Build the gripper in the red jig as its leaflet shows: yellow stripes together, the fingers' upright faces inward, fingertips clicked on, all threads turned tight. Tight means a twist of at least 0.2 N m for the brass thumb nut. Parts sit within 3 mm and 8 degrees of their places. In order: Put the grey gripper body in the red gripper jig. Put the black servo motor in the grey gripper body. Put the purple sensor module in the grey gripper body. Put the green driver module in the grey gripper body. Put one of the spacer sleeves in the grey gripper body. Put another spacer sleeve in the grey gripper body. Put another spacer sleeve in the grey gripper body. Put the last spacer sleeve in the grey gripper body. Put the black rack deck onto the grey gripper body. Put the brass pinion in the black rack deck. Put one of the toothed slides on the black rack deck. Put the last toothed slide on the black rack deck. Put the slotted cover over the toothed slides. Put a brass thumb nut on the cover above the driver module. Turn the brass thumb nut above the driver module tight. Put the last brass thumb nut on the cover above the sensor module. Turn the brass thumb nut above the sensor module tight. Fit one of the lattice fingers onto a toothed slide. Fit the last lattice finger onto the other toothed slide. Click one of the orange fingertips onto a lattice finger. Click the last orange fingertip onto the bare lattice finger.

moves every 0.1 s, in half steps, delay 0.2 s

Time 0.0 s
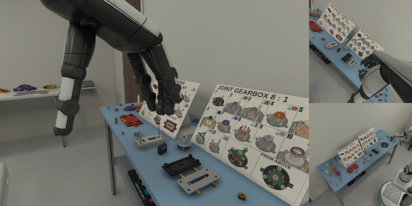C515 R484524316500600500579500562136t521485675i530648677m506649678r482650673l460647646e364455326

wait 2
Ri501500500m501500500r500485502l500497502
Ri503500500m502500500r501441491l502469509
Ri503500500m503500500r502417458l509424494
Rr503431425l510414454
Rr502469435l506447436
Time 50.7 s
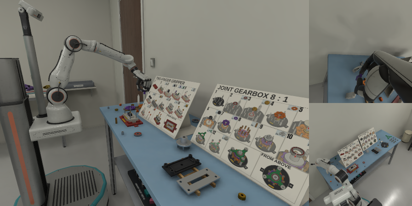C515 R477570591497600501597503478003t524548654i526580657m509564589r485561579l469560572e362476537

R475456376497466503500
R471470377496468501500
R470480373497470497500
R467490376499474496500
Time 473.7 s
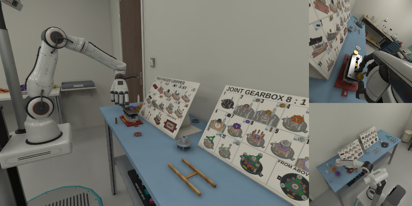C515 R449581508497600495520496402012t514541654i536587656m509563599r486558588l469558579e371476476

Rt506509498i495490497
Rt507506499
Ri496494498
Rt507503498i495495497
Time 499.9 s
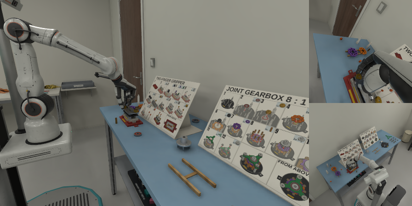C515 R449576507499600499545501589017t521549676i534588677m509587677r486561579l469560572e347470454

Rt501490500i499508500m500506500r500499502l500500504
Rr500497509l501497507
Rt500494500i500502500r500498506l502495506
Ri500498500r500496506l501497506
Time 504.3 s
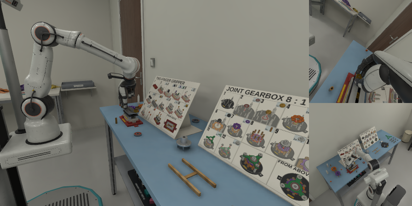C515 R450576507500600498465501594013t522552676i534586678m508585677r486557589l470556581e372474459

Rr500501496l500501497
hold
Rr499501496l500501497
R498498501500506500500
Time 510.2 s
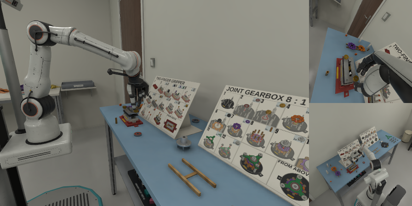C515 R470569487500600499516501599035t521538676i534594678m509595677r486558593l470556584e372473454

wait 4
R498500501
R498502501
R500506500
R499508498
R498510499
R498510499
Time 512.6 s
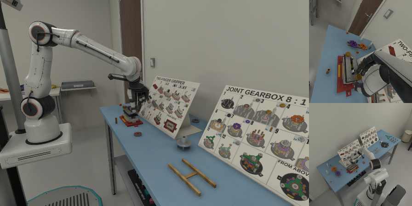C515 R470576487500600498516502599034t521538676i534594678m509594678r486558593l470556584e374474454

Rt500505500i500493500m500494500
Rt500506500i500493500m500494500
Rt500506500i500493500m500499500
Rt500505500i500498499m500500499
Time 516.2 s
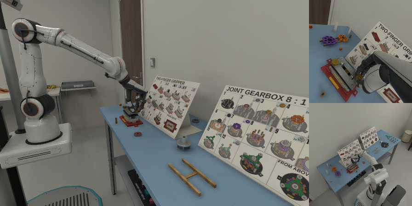C515 R470576487499600500572501570011t516550676i535580678m509586678r486560580l469560572e356471455

hold
Rt515529489
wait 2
Rt509518494i497492497m499490496
Rt501503499i500499499m500498499
Rt499499500i500501500m500501500
Rt500499500i500502500m500501500
Rt500498500m500502500
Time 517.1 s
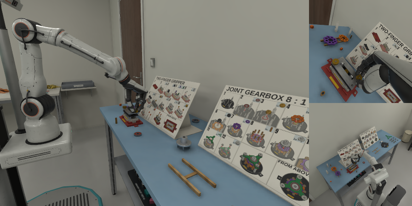C515 R470576487499600500570501571014t517549676i535581678m509587678r486560580l469560572e356471455

Rt501498500i500502500m500502500
Rt502493500i500510500m500507500r500499502l501498503
Rt504489501i500514500m500508500r500499505l501497504
Rt505489501i499514500m500505500r500496507l501497508
Rt504491500i499504500m500500499r500498509l500499505
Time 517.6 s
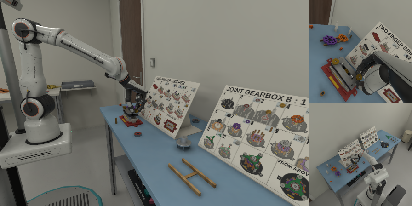C515 R470576487499600500571501571029t519542676i535591678m509595678r486559582l469558575e356471455

Rt503495500i499498500l500499503
Rm500498500r500501505l500500502
Rr500500503l501500502
Rt501500500r500500503l501500502
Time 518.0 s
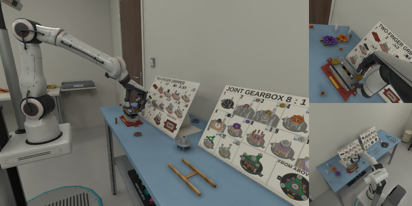C515 R470576487499600500571501571039t522535676i534595678m509595678r486557591l469556581e356471455

Rt500501501l501500503
R500498500500496500500t500502501
R500498500500490500500t500503500l500500502
R501498498500486500500t500503500
R501498498500484500500t499503500
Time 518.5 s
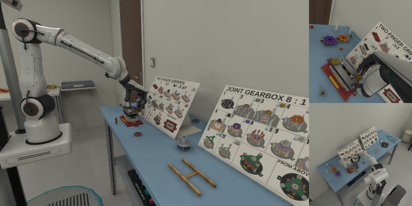C515 R470576487498600500570501572038t523535677i534594678m509594678r486557594l470556584e356471455

R499500498500488500500
R499500498500494500500
hold
hold
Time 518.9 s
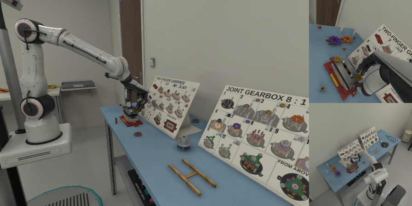C515 R470576487499600499562501578034t522538677i534594678m509594678r486557594l470556585e359471455

Rt499506499i500496500m500495499
hold
Ri500495500m500495500
Rt500503500i500495500m500496500
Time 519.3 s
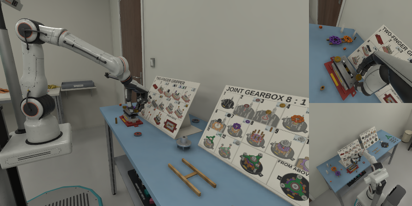C515 R470576487498600499561501579029t521542677i534592678m509591678r486557594l470556585e359471455

Rt500503500i500495500m500496500
Ri500495500m500495500
Rt500503500i499500500m499500500
Rt500503501m500501500
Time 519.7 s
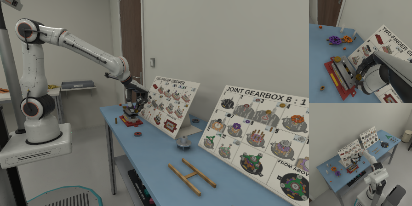C515 R470576487499600499561501579019t521546676i534587678m509587678r486557594l470556585e359471455

Rt500501500i499497499m500497499
Rt501512496i499490497m500491497r500500497l501500497
Rt502522492i498485496m499486495r500500496
Rt503527490i498484495m499485494r500500496l501501496
Rm499486494r500500496l501501496
Rt503527490i497485495m499486494r500500496
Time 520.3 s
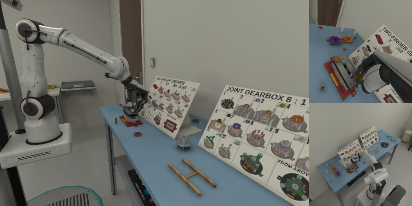C515 R470576487498600499561501579015t521549676i534585678m509585678r486557592l470556582e359471455

Rr500500496l500501497
Rr500501496l500501497
hold
R499498498500504500500t504527490r499501496l500501497
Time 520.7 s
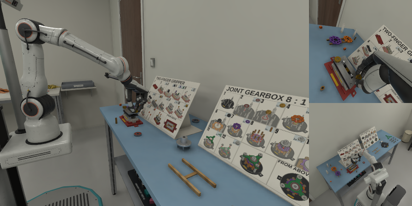C515 R470576487499600500561501579013t521549676i534583678m508584678r486557587l470557578e359471455

R499498498500510500500
R499498498500516500500r499501497l500501497
R499498498499520498500
R499498498499520498500m500485494r500502498
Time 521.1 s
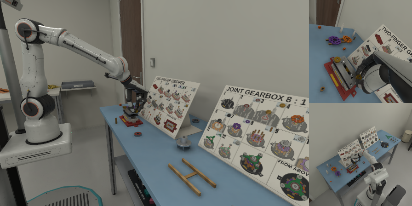C515 R470576487498600500565501576013t520549676i534583678m508585678r486558582l469559574e358471455

R501498498500520500500
R501498498500520500500
R499498496498520501500t508527490m499484493r500502499
R499498496498518501500
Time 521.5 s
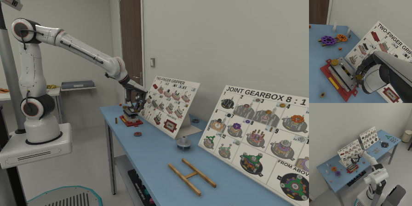C515 R470576487499600500574501567013t518549676i534583678m509585678r486560580l469559573e355470455

R501500496500512500500
R501500496499508498500
R501500496498508499500t511528490i497487495m499483492
R499500498500498500500
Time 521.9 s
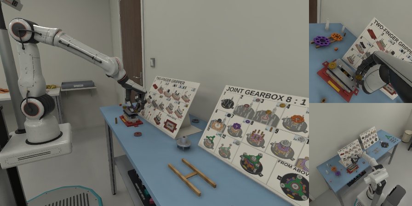C515 R470576487498600501581501559014t517549676i534582678m509586679r486561580l469559572e352470455

hold
hold
hold
hold
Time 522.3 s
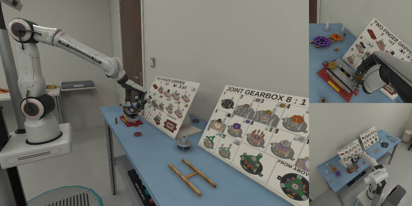C515 R470576487499600501581500559013t517549676i534582678m509586678r486561580l469559572e352470455

Rt509520494i497491497m499488495
Rt503506498i499497499m500496498
Rt500499500i500501500m500501500
Rt500499500i500501500m500501500
Rt500499500i500502500m500502500
Rt501498500i500502500m500502500
Rt501494500i500506500m500506500r500499502l500499502
Rt503490500i499510499m500506499r500496505l500498505
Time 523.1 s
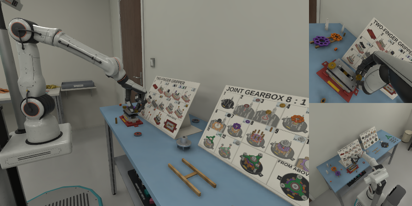C515 R470576487499600501581500559018t517547676i535585678m509588679r486561580l469559572e352470455

Rt504490500i499508499r500497509l500498504
Rt505493501i499503500r500500506l501498507
Rt503498501r500499504l501500505
R498498501t503500501r500500503l500500504
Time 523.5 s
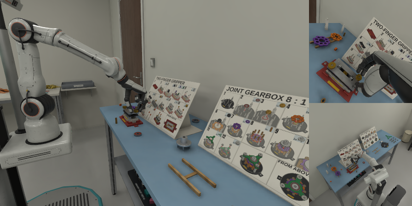C515 R470576487499600501581501559036t519537676i534595677m509594678r486558587l469557577e352470455

Rl500500502
Rt503501500r500500503l500500502
Rt504501500r500500503l501500502
R498496501t504502500l501499502
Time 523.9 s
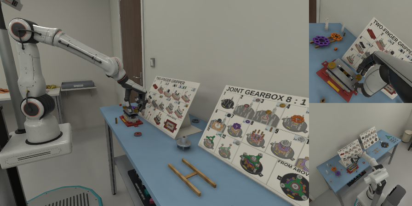C515 R470576487499600500581501559036t520536677i534594678m509595678r486558591l469556583e352470455

R498486501r500499502
R498472501t504502500
R498456501t501502500
R500444500t498501500
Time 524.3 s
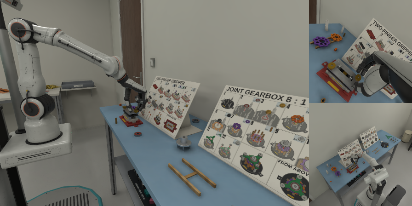C515 R470574487499600501581501559035t523538677i534594678m509595678r486557594l470555585e352470454

R499446498
R499460498
R500478500
hold
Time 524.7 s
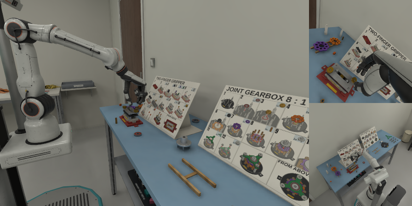C515 R470562487499600501581500559034t522539677i534594678m509595678r486557594l470555585e347470454

hold
hold
R499498498i500501500
Rt499493502i499510503m500493496
Rt499476503i496528504m498476478
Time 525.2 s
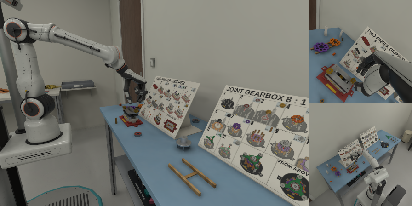C515 R470562487499600501581501559034t522539677i534594678m509595678r486557594l470555585e347470454

Rt500460501i492541501m499468453
Rt501456497i493537497m501477439
Rt501469495i492525494m502491459
Ri495512496m501499482
